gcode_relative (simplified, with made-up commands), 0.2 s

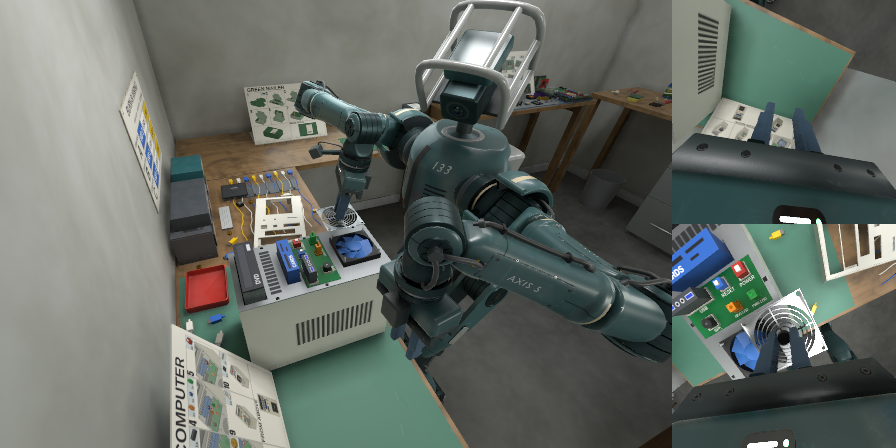R 359 19 307, 20 -7 -98, -26 -96 1, 17. L 400 389 326, 0 0 -100, -14 99 0, 27. Base. Camera 607 616 759, -30 -74 -60, -93 36 2

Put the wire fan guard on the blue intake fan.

T1 G91 G1 X-6.1 Y42.4 Z-4.0 A0.2 B0.3 C0.4 S8.9
